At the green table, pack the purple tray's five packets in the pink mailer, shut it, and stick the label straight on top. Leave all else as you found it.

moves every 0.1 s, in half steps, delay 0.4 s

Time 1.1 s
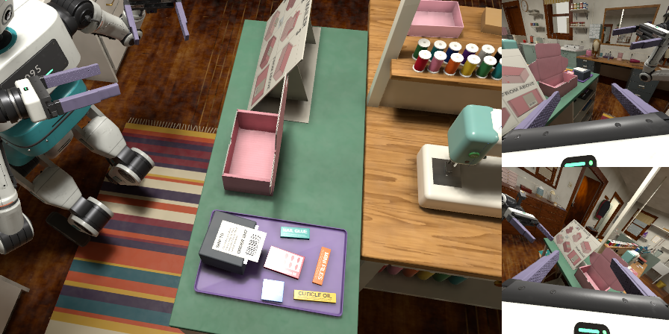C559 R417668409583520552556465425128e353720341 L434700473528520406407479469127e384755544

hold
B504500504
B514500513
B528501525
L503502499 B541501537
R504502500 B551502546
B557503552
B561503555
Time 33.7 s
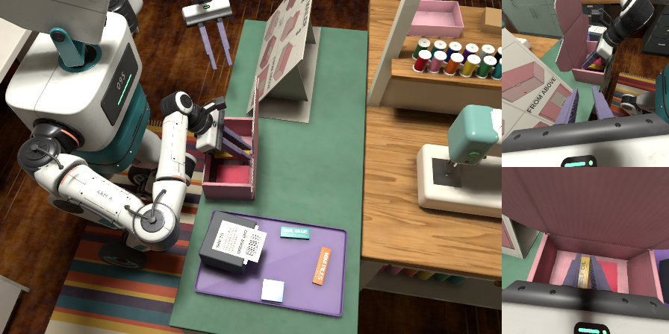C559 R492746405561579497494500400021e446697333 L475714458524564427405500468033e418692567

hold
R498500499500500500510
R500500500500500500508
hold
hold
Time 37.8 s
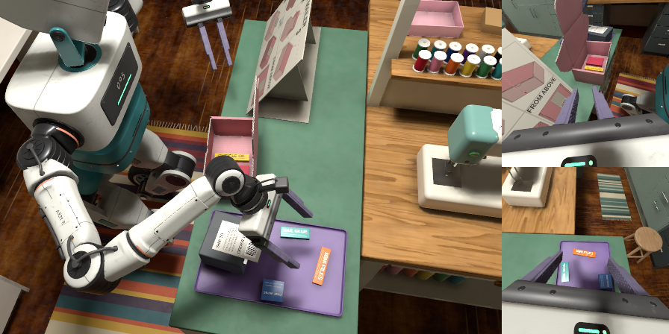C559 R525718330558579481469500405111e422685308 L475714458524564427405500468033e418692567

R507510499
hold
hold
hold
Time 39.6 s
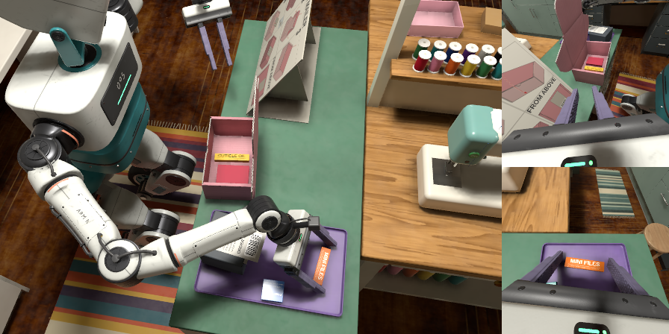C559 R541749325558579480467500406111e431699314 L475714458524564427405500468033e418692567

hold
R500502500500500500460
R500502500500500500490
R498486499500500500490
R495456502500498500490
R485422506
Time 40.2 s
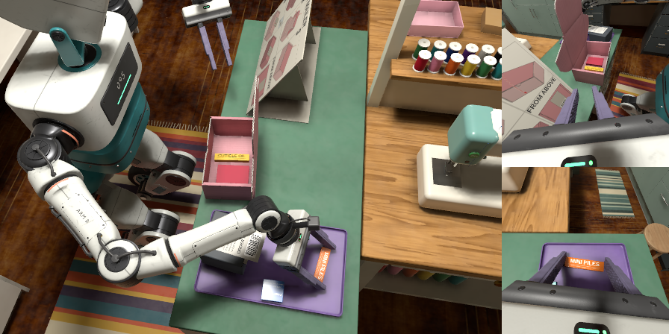C559 R541749325558579480467500406093e431699314 L475714458524564427405500468033e418692567

R470406509500498500500
R458404511499496502500e474456481
R446408516499496502500 Le500502500
R437412520501496503500
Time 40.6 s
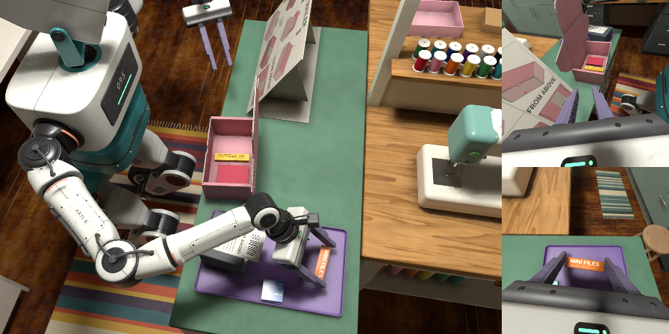C559 R540743325558579480468500405092e430697313 L475714458524564427405500468033e418692567

R430418523502494501500
R426428528
R420432534499496502500
R418436542501494503500
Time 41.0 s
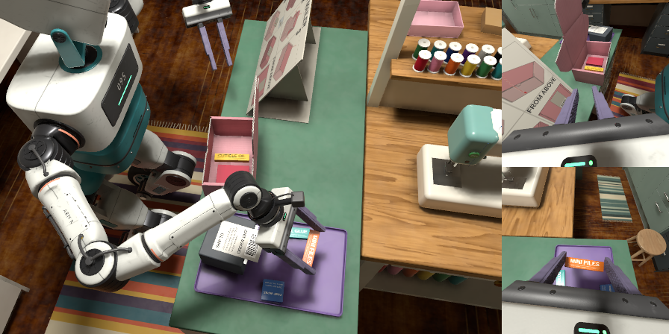C559 R530722328559578481470500405092e425689310 L475714458524564427405500468033e418692567

R417444548501492503500
R417456555501492503500
R419466565502492501500
R427484576502492501500
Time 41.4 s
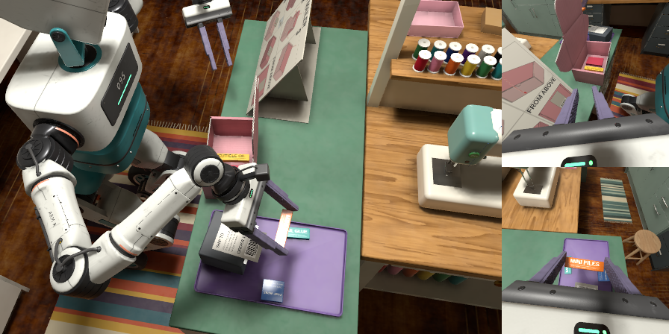C559 R513706335560578483474500403092e417682305 L475714458524564427405500468033e418692567

R438504589501490503500
R456528597501490503500
R477546597499490502500
R492560594499490502500e550500530
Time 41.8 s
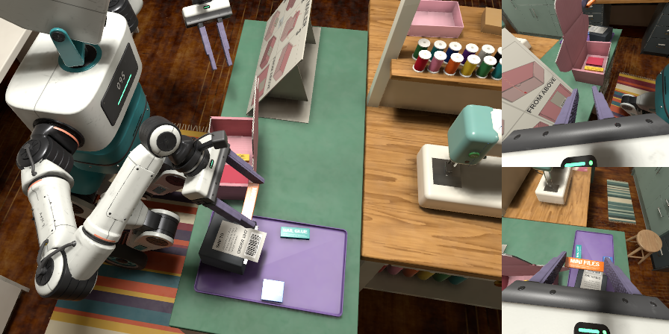C559 R495697348561578487479500402092e413678303 L475714458524564427405500468033e418692567

R506568590502490501500e552508533
R507568588502492501500e557512538
R500568587502492501500
R493558583501494498500
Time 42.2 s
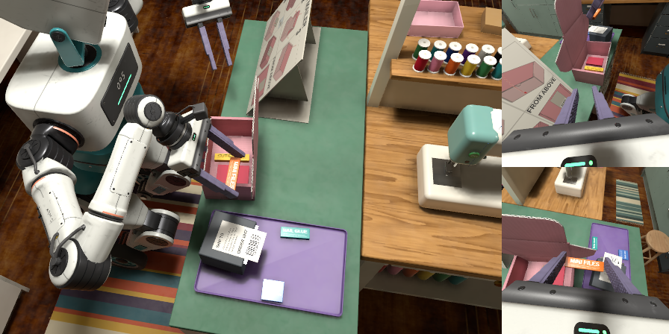C559 R488704368561579491486499401092e419677307 L475714458524564427405500468033e418692567

R486544572501494498500
R487528550
R492512523
hold
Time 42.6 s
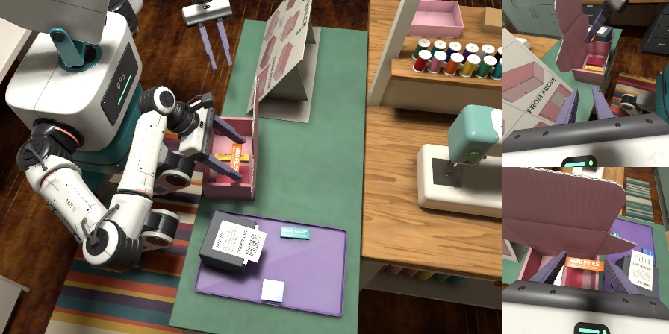C559 R488719387561579495492500400092e431679316 L475714458524564428405500468033e418692567

hold
hold
hold
hold
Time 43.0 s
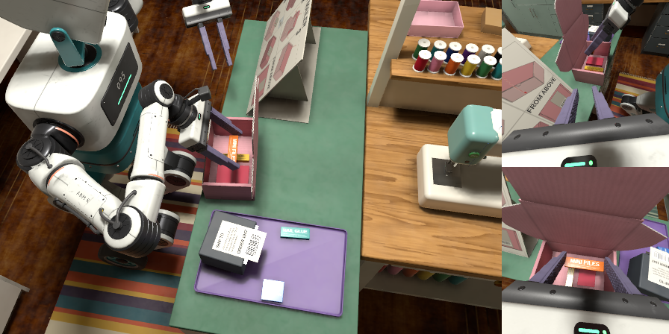C559 R486724396562579496494500400092e439680324 L475714458524564427405500468033e418692567

hold
R500530500
R501560498
R501580498
R500584500
R500570500e501536498
R500548500e499518497
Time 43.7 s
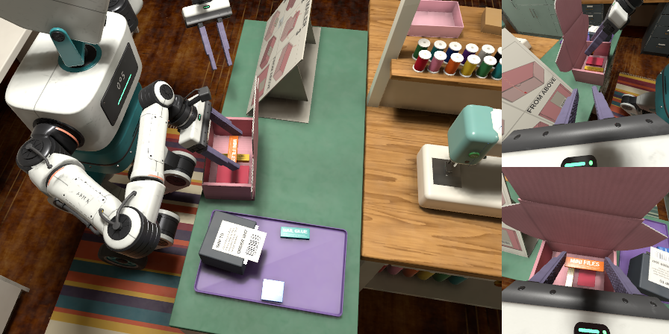C559 R486726395561579496494500400092e439682324 L475714458524564427405500468033e418692567

R498524499e499510497
hold
R500500500
hold
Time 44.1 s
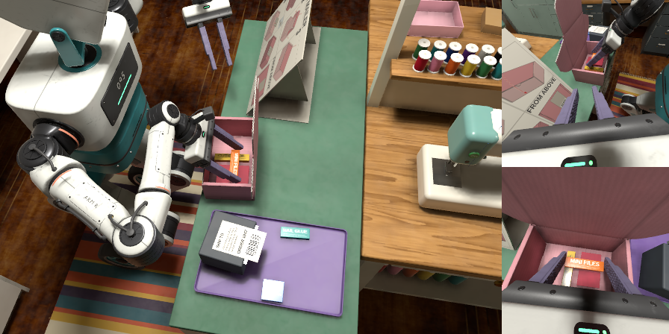C559 R486743395562579496494500400092e439691323 L475714458524564427405500468033e418692567

R500500500500500500510
R500500500500500500509
hold
hold
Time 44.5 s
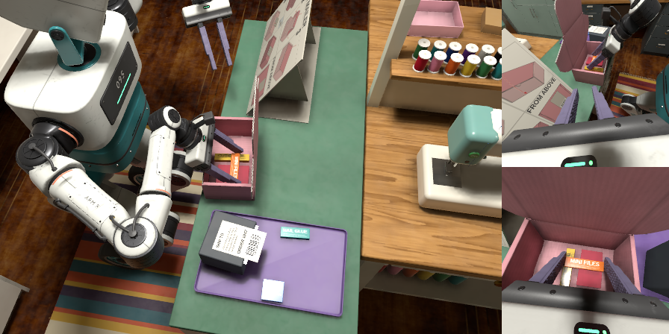C559 R486746395562579496494500400092e439692323 L475714458524564427405500468033e418691567

R500494500500498500500
R496466500500492500500
R489436499500486500500
R487410495500482500500
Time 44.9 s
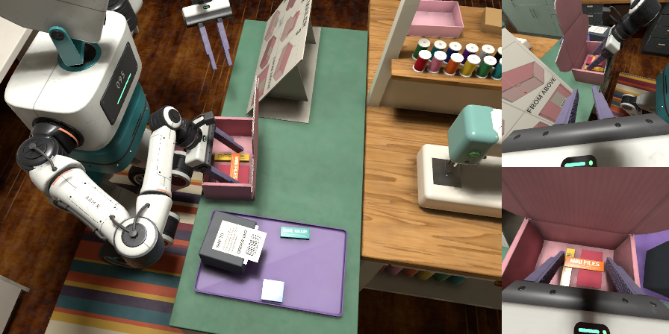C559 R486746395562579496494500400102e439692323 L475714458524564427405500468033e418691567

R487396491500476500500
R489392483500472500500
R494396474500468500500
R500404463502464501500
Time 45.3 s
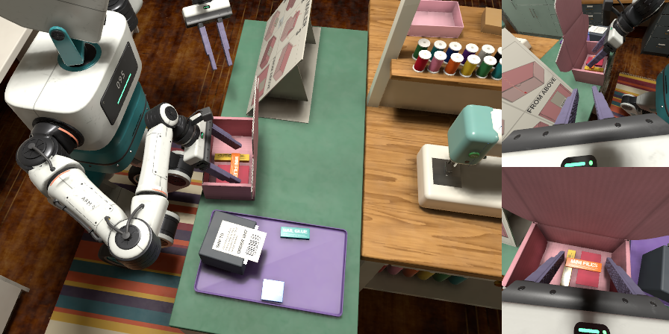C559 R485739395562579500500500400101e437689320 L475714458524564427405500468033e418691567

R503414456500462500500
R509430450500462500500
R514446446500462500500
R518462442500462500500
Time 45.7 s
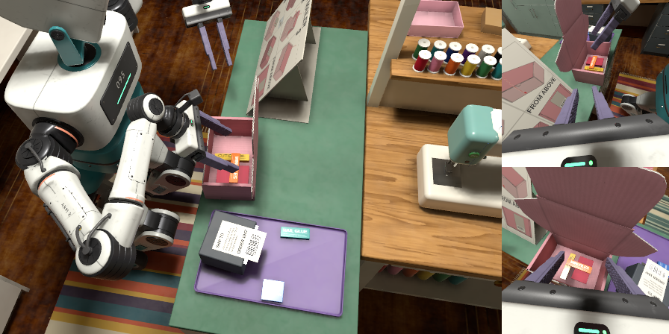C559 R483716391561579512520500402101e426680311 L475714458524564427405500468033e418691567

R523476437498462499500
R528490436498462499500
R531502435498462499500
R535514437498462499500
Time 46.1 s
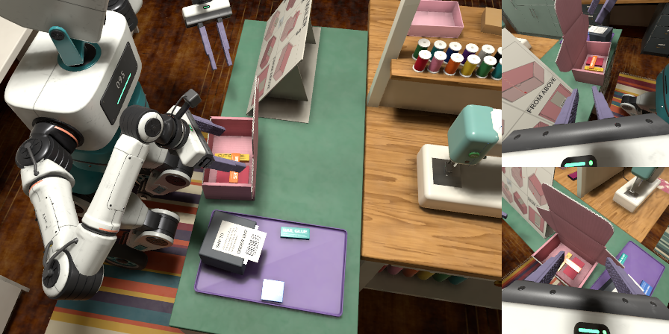C559 R484700381554579530547501412101e413681303 L475714458524564427405500468033e418691567

R537524436498462499500
R543534439498462499500
R543542442498464499500
R545550447498464499500
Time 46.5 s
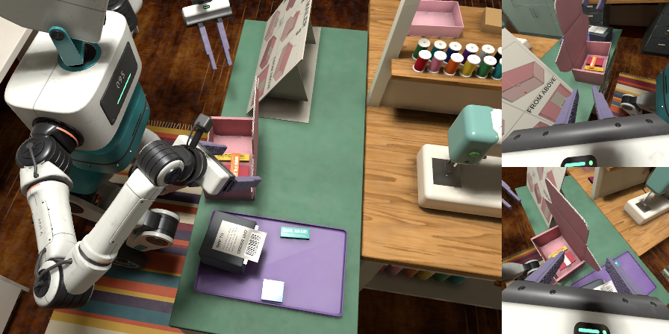C559 R490697367544579544571500429101e409685301 L475714458524564427405500468033e418691567

R546554452498462499500
R545560463497462501500
R541564475497464501500
R534558484498470499500
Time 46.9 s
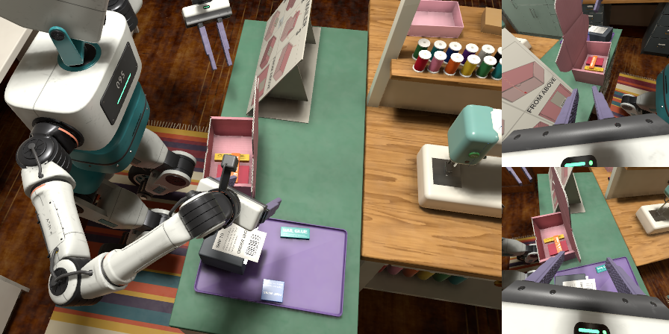C559 R499704353529578555588500452101e415689303 L475714458524564427405500468033e418691567

R525546491496476498500
R514524496496486498500
hold
R501500498
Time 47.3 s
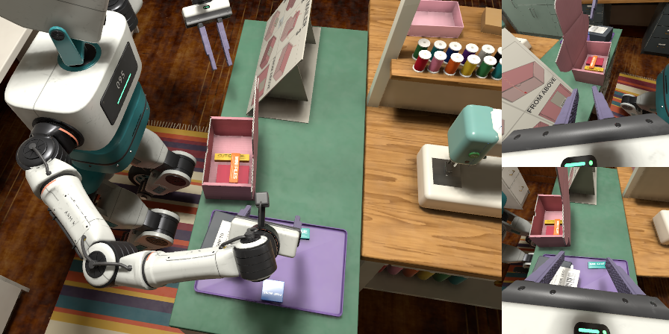C559 R508716345512578561598501479101e430690313 L475714458524564428405500468033e418691567

hold
B501500500
B509500500
B522500500
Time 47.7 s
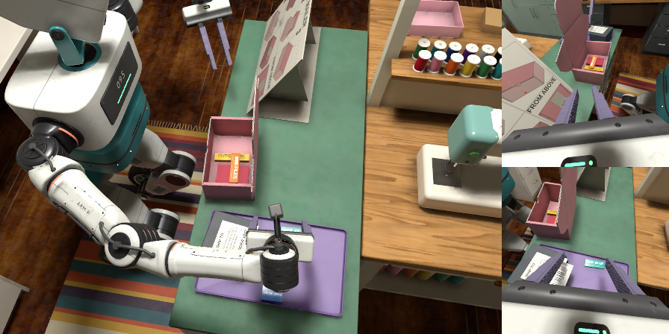C559 R511722344505578562600500491101e437689320 L475714458524564427405500468033e418691567

B531500500
B527500500
B513500500
hold
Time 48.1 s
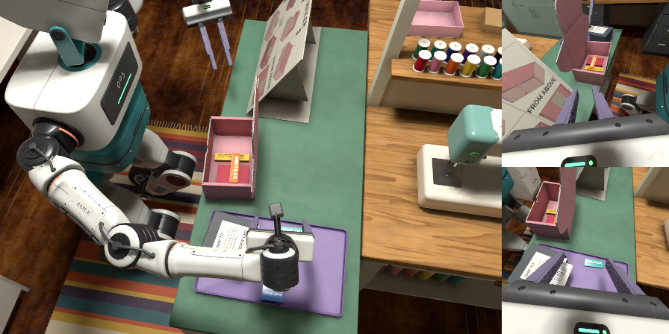C559 R512722344506579561600500491101e438689320 L476714458524564427405500468033e419691566

hold
hold
hold
hold
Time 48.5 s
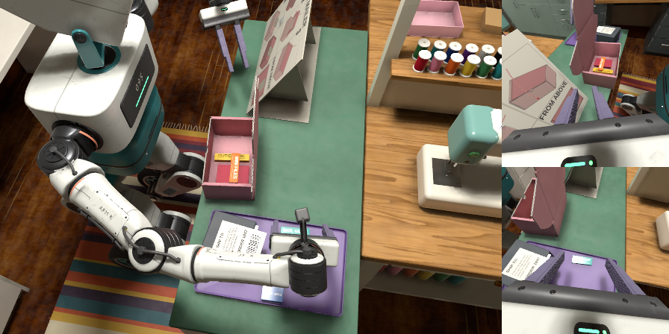C559 R523723342506579561600500491101e448689318 L487714456524565427405499468033e429691564

hold
R499522502503500499485
R497542505504500500500
R499554506506500501500
R500554509507500499500
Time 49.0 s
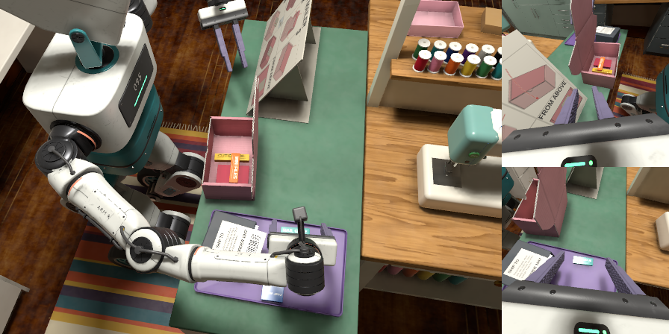C559 R522722342506579561600500491101e448689318 L486714456524564427405500468033e429691565

R500554512505500498500
R500554513505500498500
R499550518
R501546519
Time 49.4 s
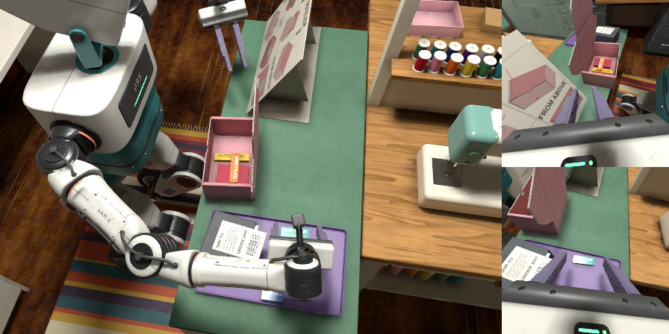C559 R522730343506577564600500491086e447694316 L486714456524564427405500468033e429691565

R503542520
R501538519
R500524512
hold
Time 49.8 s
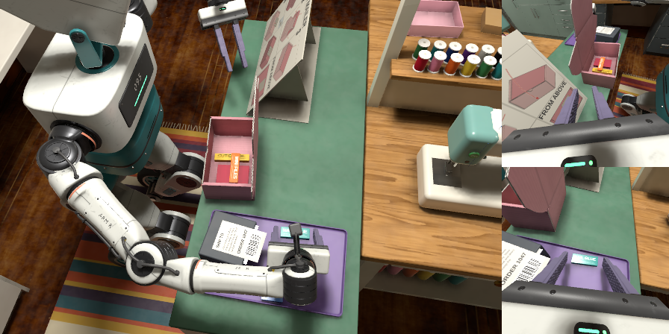C559 R522742346506574566600500491086e444701315 L486714456524564427405500468033e429691565

hold
R502502501500500500460
R502502501500500500460
R500502500500500500460
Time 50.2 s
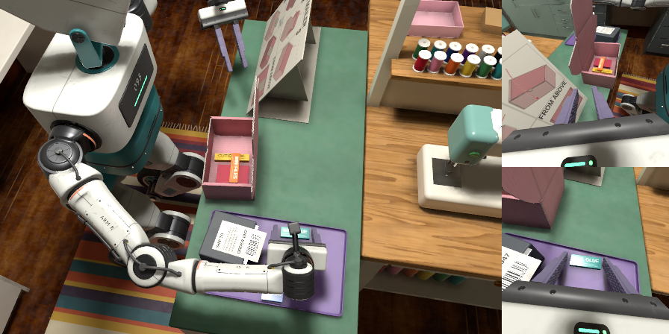C559 R522749349506574566600500491086e444705315 L486714456524564427405500468033e429691565

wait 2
R502502501500500500460
R500502500500500500490
R500502500500500500490
R500486500499502502490
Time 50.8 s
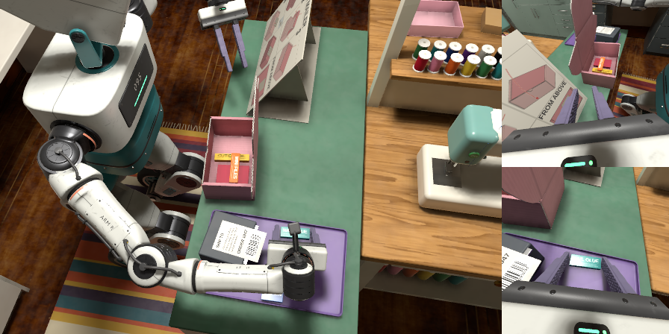C559 R522749349506574567600500491074e444705315 L486714456524564427405500468033e429691565

R500458500499506502500
R497426501500514500500
R493404501501522498500
R488396500501528498500
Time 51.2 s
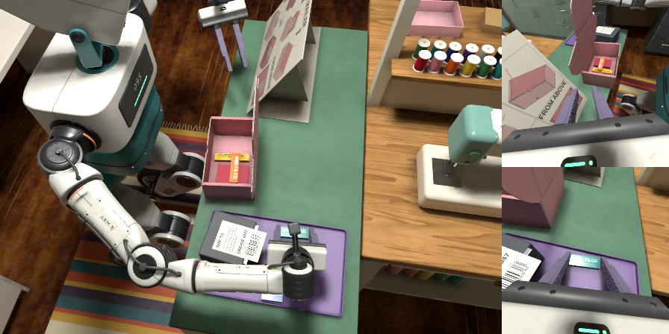C559 R522749349506574567600500491072e444705315 L486714456524564427405500468033e429691565

R480394503500528500500
R474398506502528501500
R466402511502530501500
R458408518502530501500
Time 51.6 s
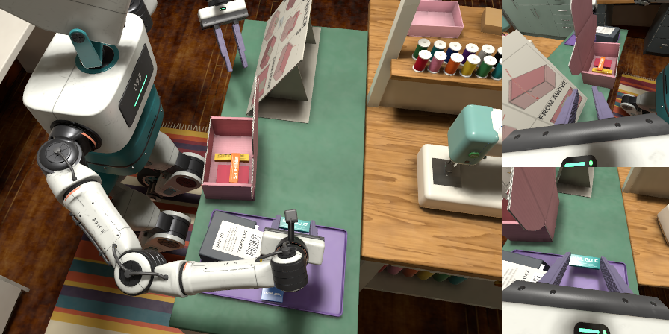C559 R521732349515575565597500478072e439701310 L486714456524564427405500468033e429691565

R450414525502532501500
R446424532502534501500
R442438539500534500500
R443456546502534501500
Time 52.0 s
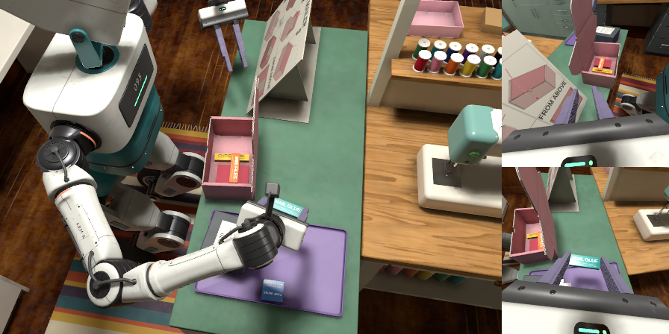C559 R515710351530575560590500456072e430695303 L486714456524564427405500468033e429691565

R444470552502536501500
R450484555502536501500
R456496556502536501500e492478498
R461510554502536501500e506474506
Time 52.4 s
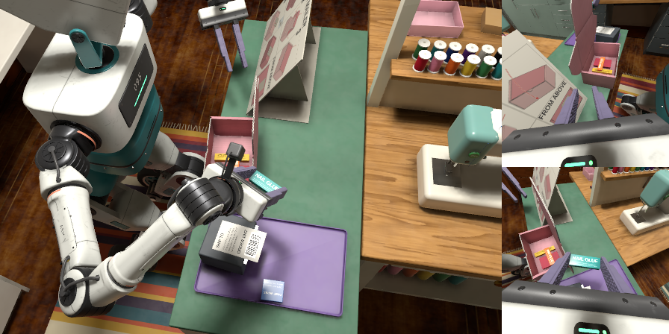C559 R503695359544575550575499434072e420689298 L486714456524564427405500468033e429691565

R468520555502536501500e523474512
R475530555502536501500
R483538552500536500500
R490548547500534500500
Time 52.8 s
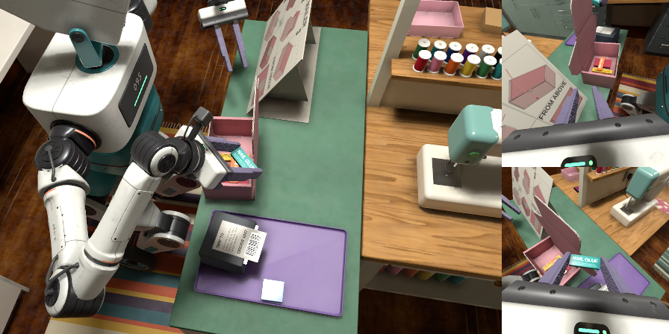C559 R492692371557574536554499416072e415685297 L486714456524564427405500468033e429691565

R500558541502536501500
R510568535501536503500
R520578529501536503500
R525580525500532500500
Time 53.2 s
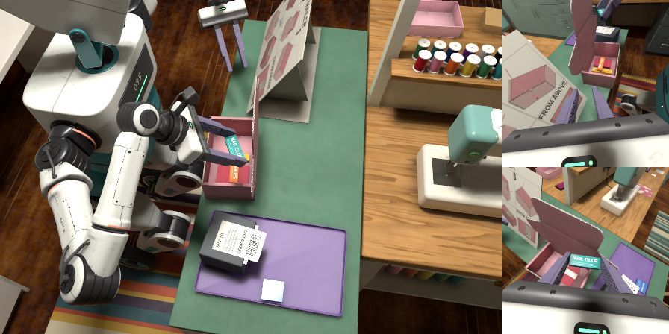C559 R487700382565574519530499404072e424679301 L486714456524564427405500468033e429691565

R522572521501524498500
R513552514501514498500e531514531
R504524505
hold
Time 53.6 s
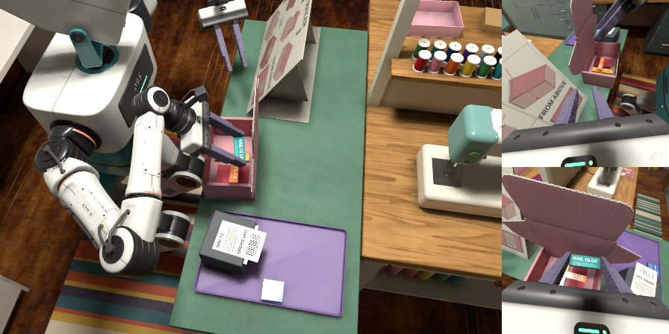C559 R490715390566575502503500400072e440677313 L486714456524564428405500468033e429691565

hold
hold
hold
hold
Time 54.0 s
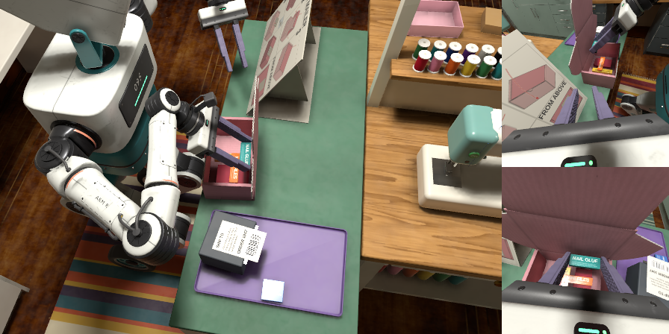C559 R493724392567574496494500400072e448680320 L486714456524564427405500468033e429691564

hold
R502530501
R502560501
R502580501
R501584503
R499570502
R498546499
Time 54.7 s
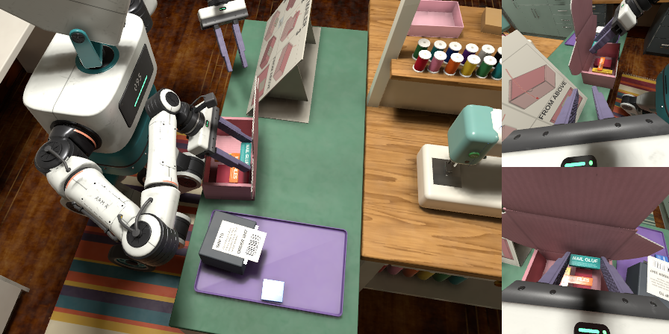C559 R493726392567574496494500400072e448681320 L486714456524564427405500468033e429691565

R498522499e500506500
R500508500
hold
hold
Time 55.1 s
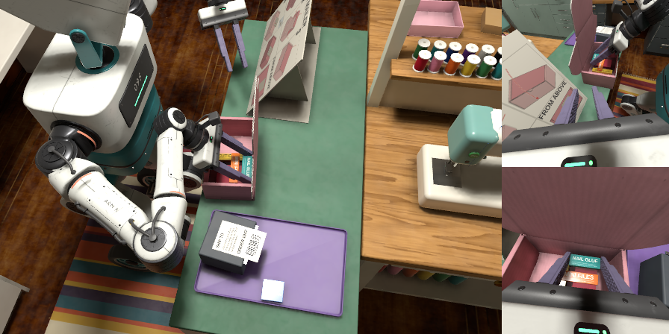C559 R493743392567574496494500400072e450692320 L486714456524564427405500468033e429691565

R500500500500500500510
R500500500500500500509
hold
hold
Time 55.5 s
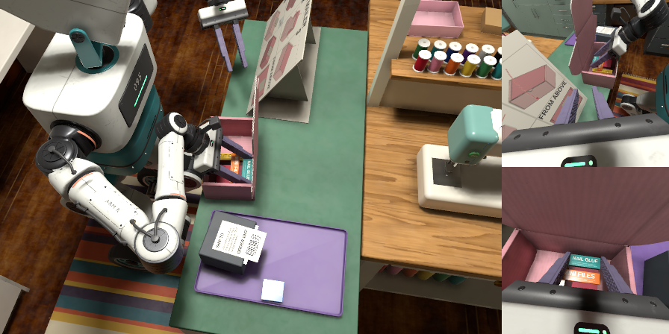C559 R493746392567574496494500400072e450692320 L486714456524564427405500468033e429691565

R498496499
R494470499499496502500
R489438499499492502500
R484414496500488500500
R482402490499486502500
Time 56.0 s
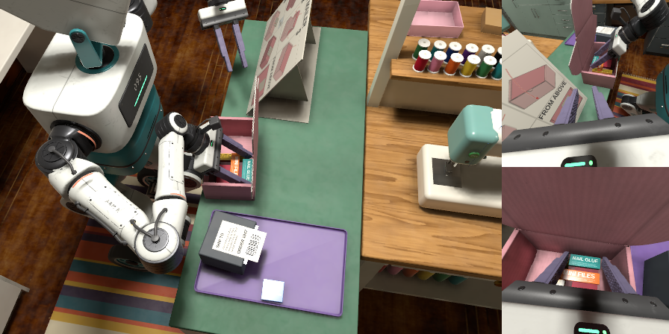C559 R493746392567574496494500400081e450692320 L486714456524564427405500468033e429691565

R483398481498480504500e447446460
R484400471498476504500e429456447
R486410456499470502500
R487422440498466504500
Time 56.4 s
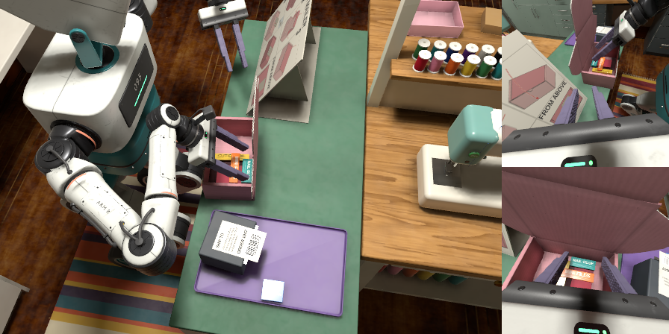C559 R491732391567575501501499400081e447686317 L486714456524564427405500468033e429691565

R492442427498464504500
R496462420496464503500
R499482410496464503500
R503496406496464503500
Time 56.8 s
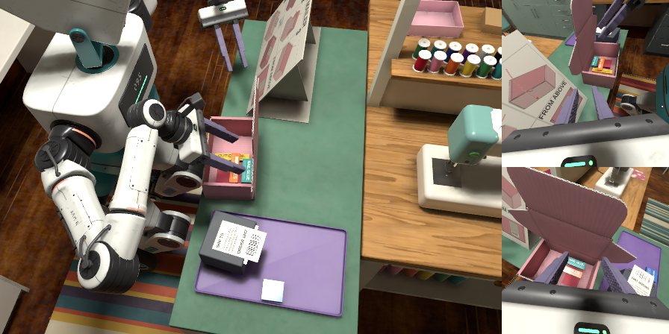C559 R487711384564576513521498402081e431678306 L486714456524564427405500468033e429691565

R510510403496464503500
R513520400496464503500
R518528400495466504500
R521534402495466504500
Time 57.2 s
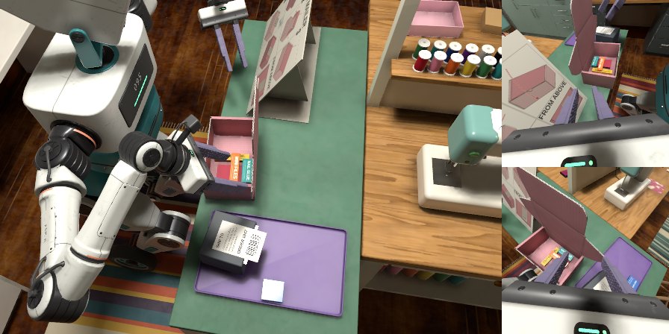C559 R486703365556578528547498412081e409684295 L486714456524564427405500468033e429691565

R526540407496466503500
R528542411495468502500
R534546414495468502500e544504508
R537550415495468502500e562500511
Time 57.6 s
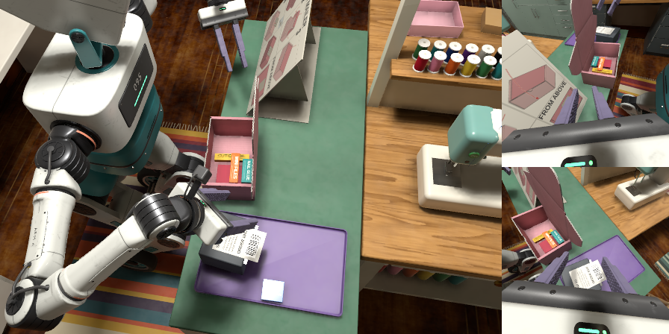C559 R489708344545580540568498427081e397689293 L486714456524564427405500468033e429691565

R542550418495466502500
R543552425494466503500
R538552443494464503500
R531544460494464503500
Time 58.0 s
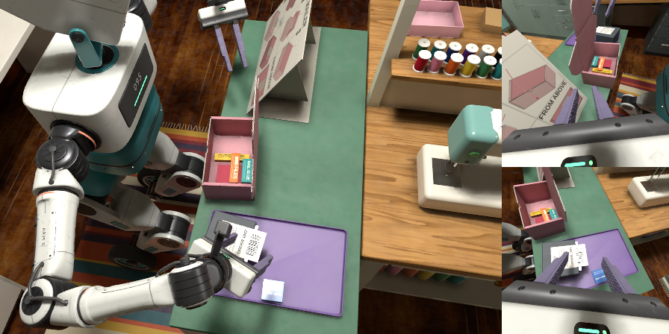C559 R496717324533581549585498447081e403691293 L486714456524564427405500468033e429691565

R522534473494470503500
R516524484495476502500
R509514491495486502500
hold
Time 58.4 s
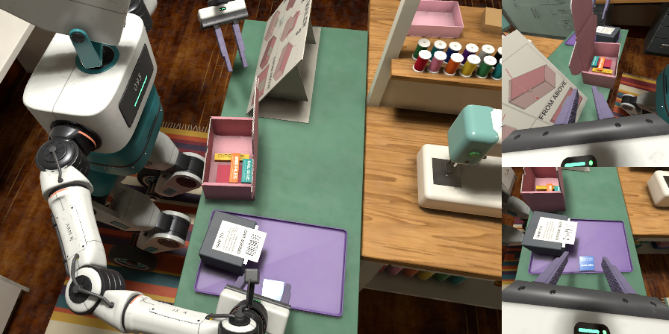C559 R504728310517582554596499471081e422691299 L486714456524564428405500468033e429691565

hold
hold
hold
hold
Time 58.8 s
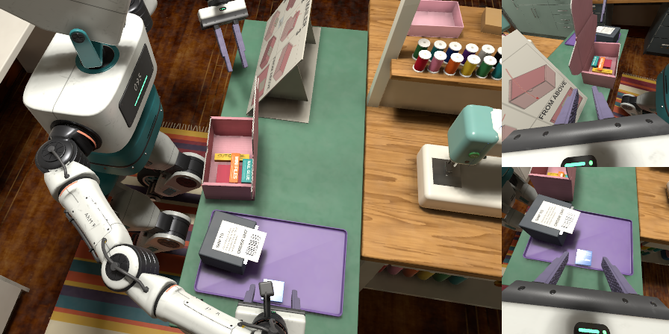C559 R506733306508584554599500485081e438689308 L486714456524564427405500468033e429691565

hold
R501524510500500500484
R504546523
R503556524
R504554523
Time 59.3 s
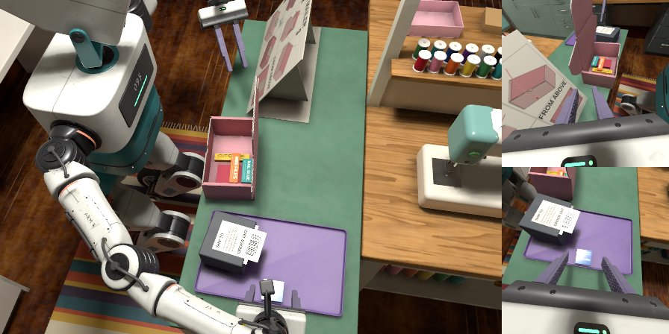C559 R506733306508584554599500485081e438689309 L486714456524564427405500468033e429691565

R503550520
R503542515
R502524508
R501508503
